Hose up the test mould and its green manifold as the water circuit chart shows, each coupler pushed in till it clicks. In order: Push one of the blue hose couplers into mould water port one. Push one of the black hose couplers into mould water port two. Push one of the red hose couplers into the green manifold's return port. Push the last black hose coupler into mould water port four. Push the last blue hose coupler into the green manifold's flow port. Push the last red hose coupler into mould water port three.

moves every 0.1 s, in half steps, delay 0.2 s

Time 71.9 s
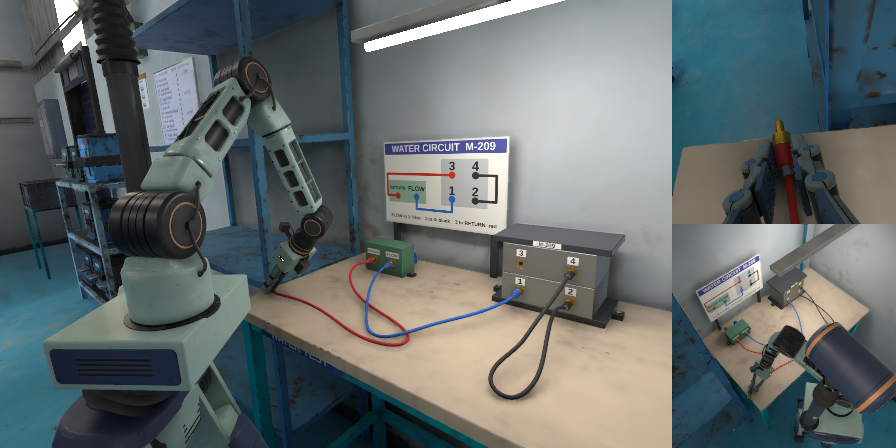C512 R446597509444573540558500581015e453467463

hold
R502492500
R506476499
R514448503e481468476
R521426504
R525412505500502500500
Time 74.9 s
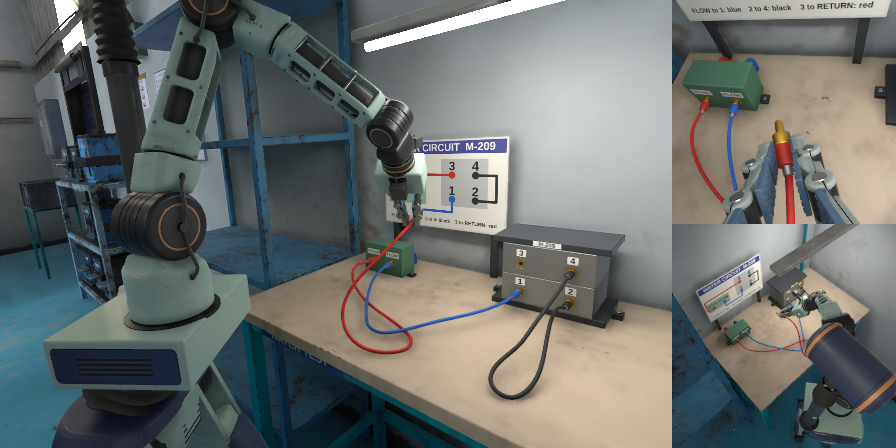C512 R546545468528574561591501458015e454443426

R592510452498534500500
R592518454498528500500
R590526456500520498500
R584538459500514498500
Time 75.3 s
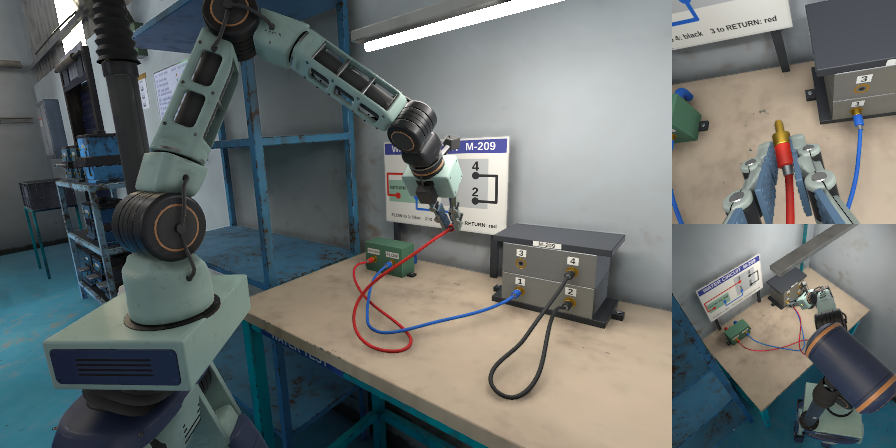C512 R568549456543575551576501436015e463449431

R575552466500508498500e571554523
R560572476500504498500
R547582489
R538568502
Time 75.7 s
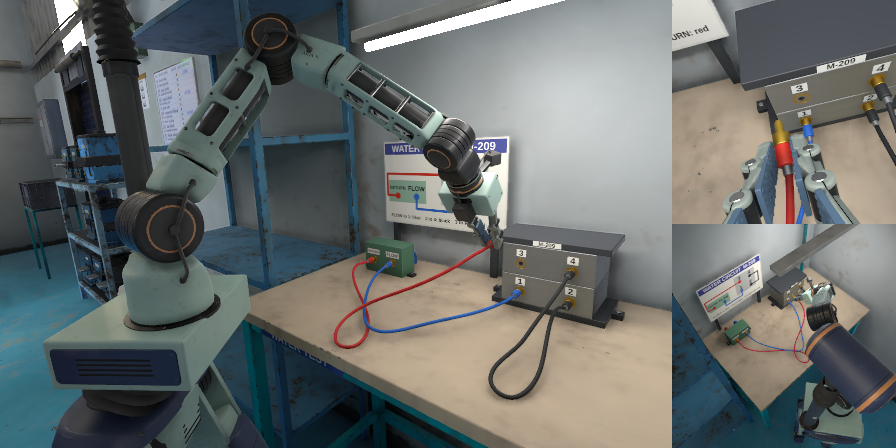C512 R582559449546574549573500431015e479460436

R532546513500500500500
R524526518
R518514518
R509504511
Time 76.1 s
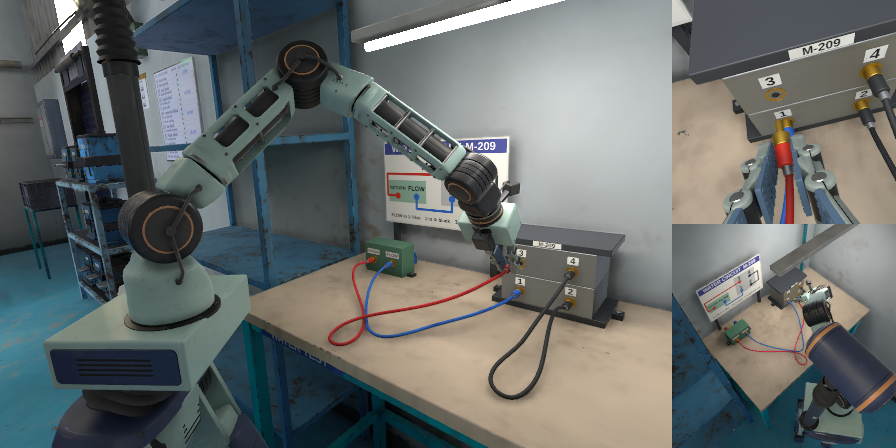C512 R590571452546574549573500431015e488470438

hold
hold
hold
R507498505
R513498511
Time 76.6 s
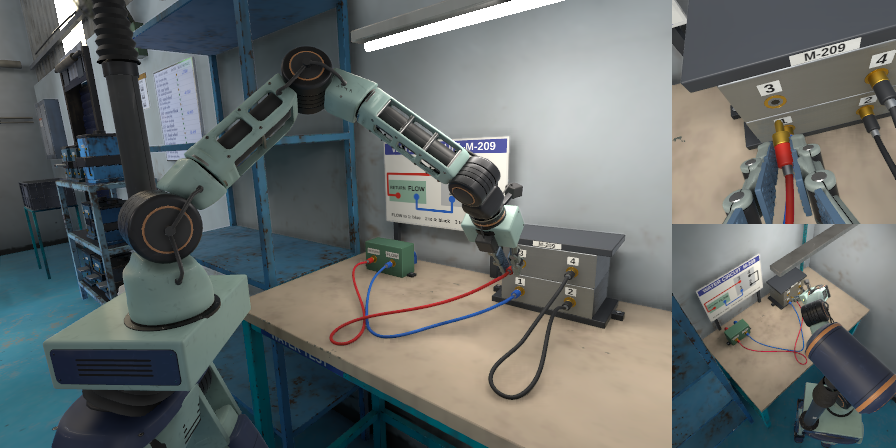C512 R591571452546574549573500431015e488471438

R516500514500500498500
R514498515502502498500
R511498513
R509500509
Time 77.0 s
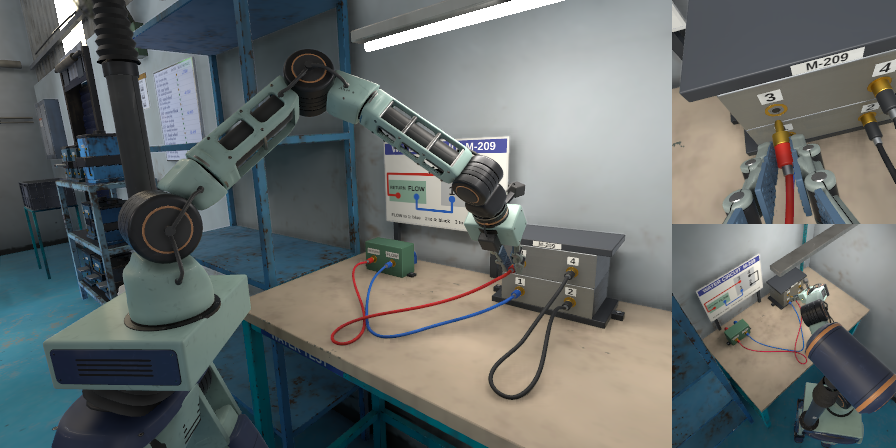C512 R594571455547574549572500431015e489472439

R507504507
R507504505
R509502509
R513498513
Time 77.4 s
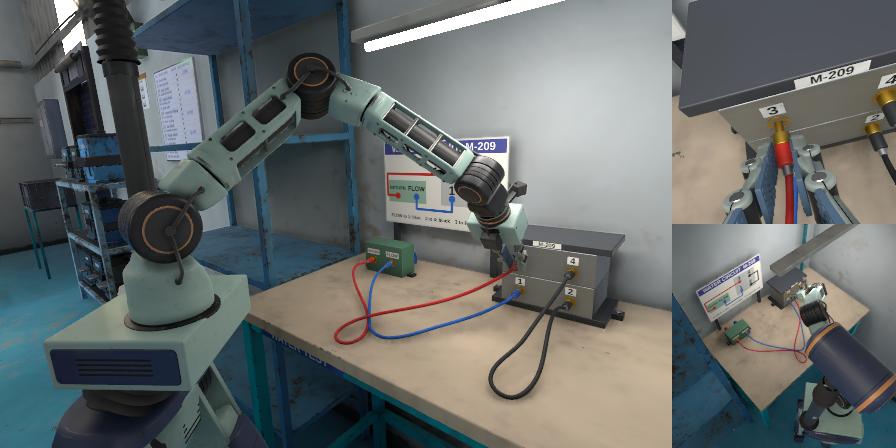C512 R596571457547574549572500431015e490474439

R520496520
R525496526
R525496528
R529496531
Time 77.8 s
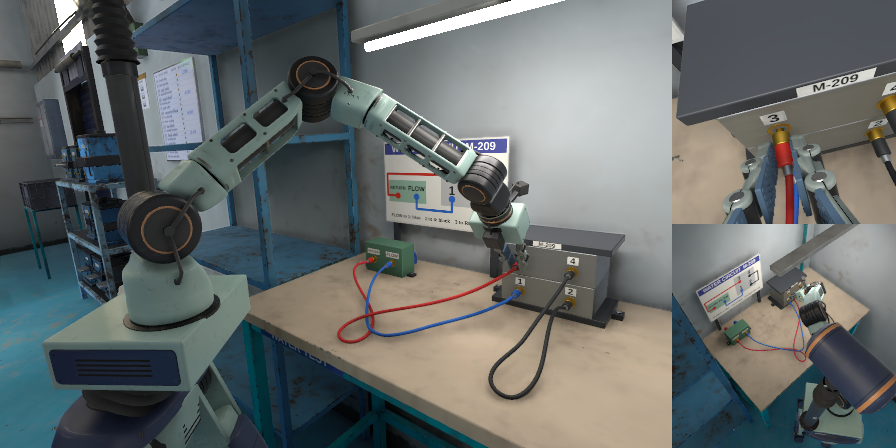C512 R597571458545575548572501431015e491476440

R525494528
R525496526
R516496518
R509498509
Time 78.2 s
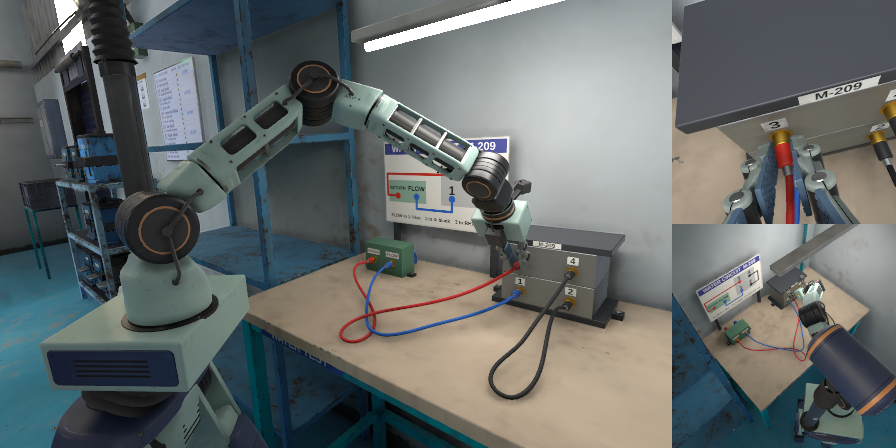C512 R598571459545576547572501431015e492477441

R502498504
R498500498
R498500498
hold
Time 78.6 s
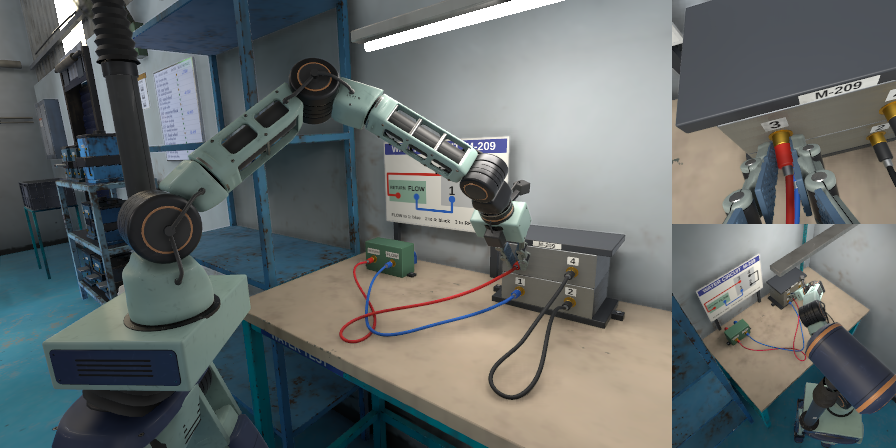C512 R598571459547574548572500430015e491475440

hold
R498500498500500500521
hold
hold
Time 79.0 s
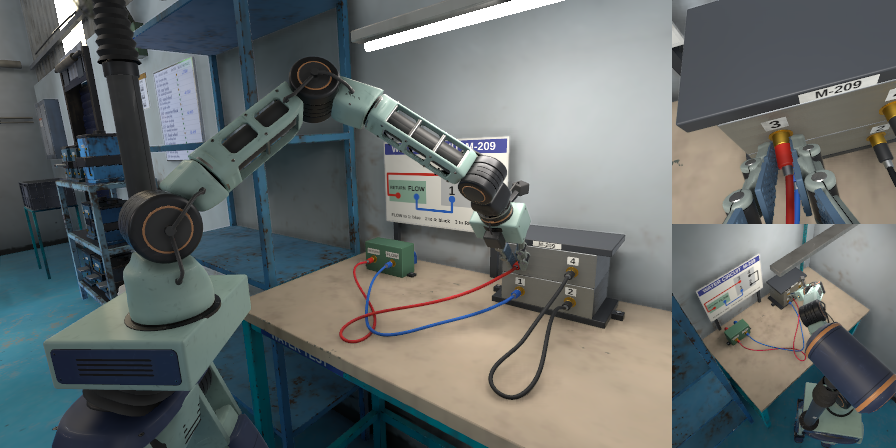C512 R598571459547574548572500430016e491475440

hold
hold
hold
R498494496e497500506
R491486491
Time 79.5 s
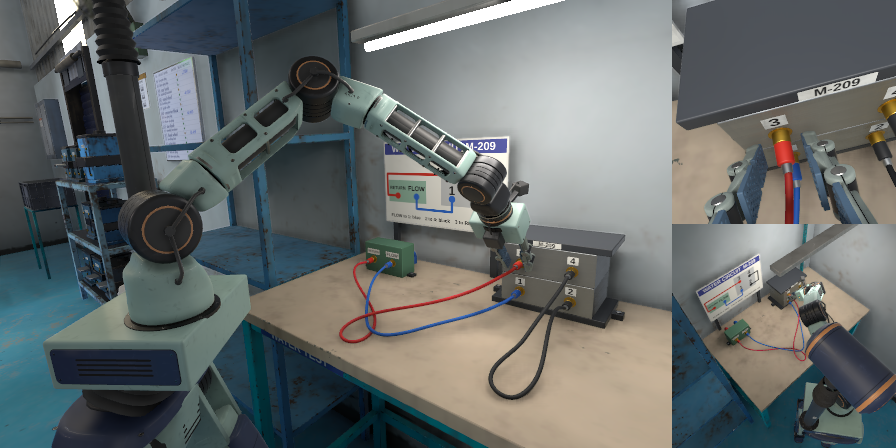C512 R598571459547574549572500430036e491474440

R482472482500500500508
R473454469
R462442460500500500540
R455434452500500500536
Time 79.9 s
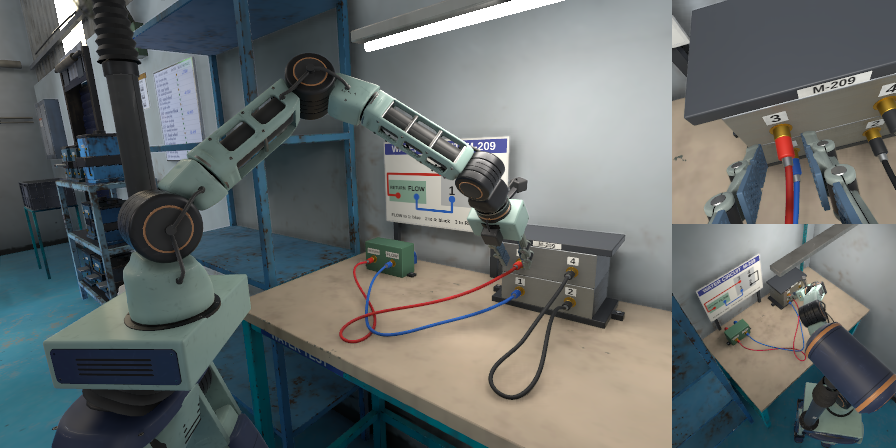C512 R595567456547574548572500430043e487469439

R453434451
R455442452
R464454462
R477472474
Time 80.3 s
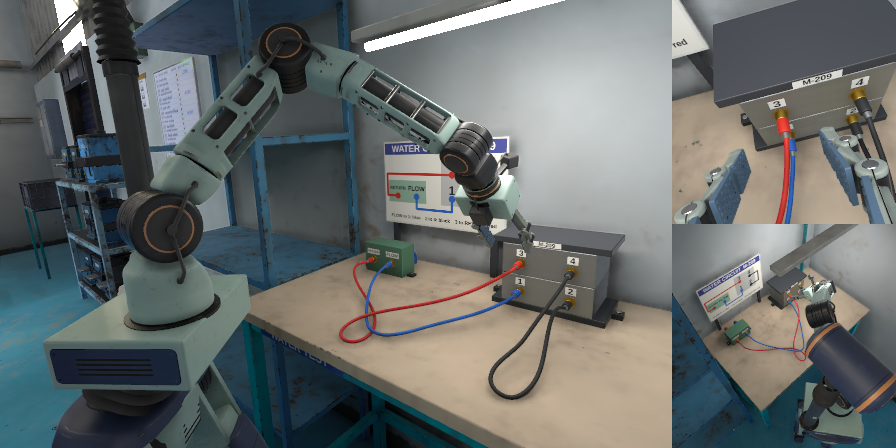C512 R584551444548573549571500430080e477457432

R486486485
hold
hold
hold
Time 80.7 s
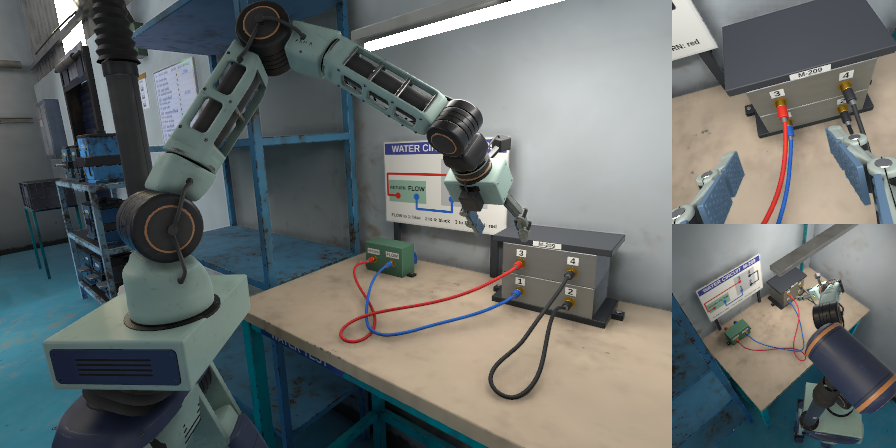C512 R580547441548573549572500430080e473453430

hold
hold
hold
hold
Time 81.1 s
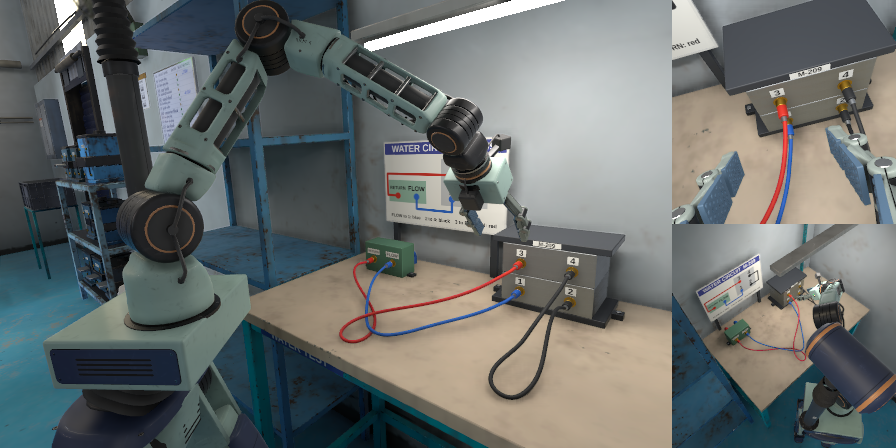C512 R580547441547573549572500430080e473454430

hold
hold
hold
hold
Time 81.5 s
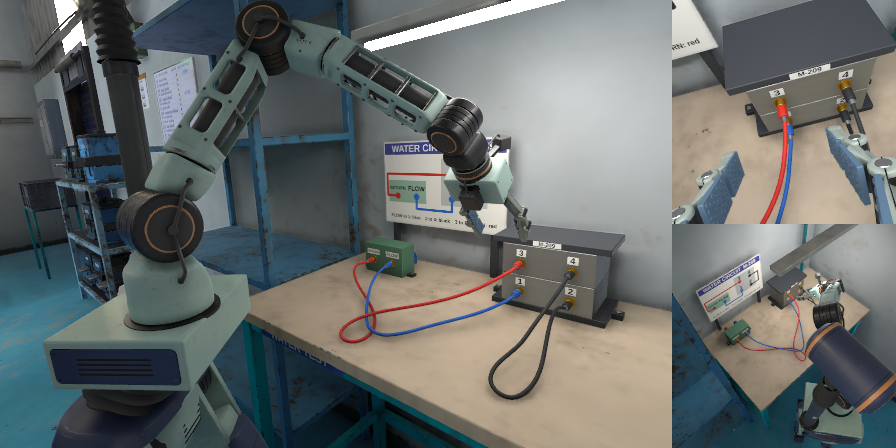C512 R580547441547573549572500430080e473454430

hold
hold
hold
hold
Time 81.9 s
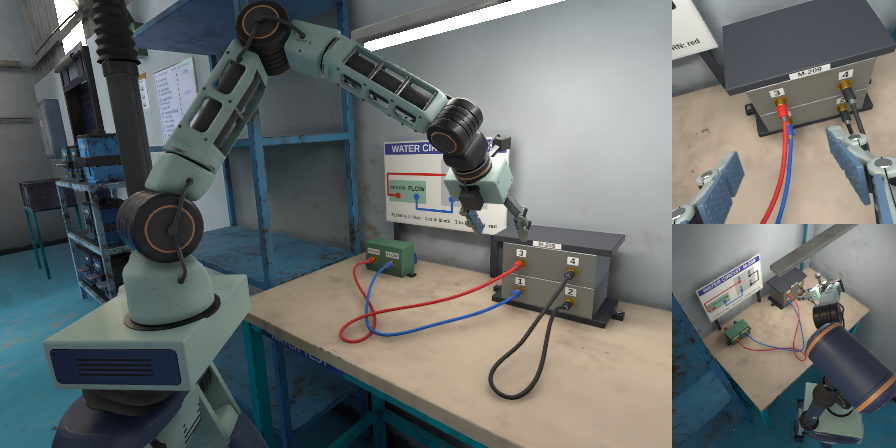C512 R580547441547573549572500430080e473454430

done
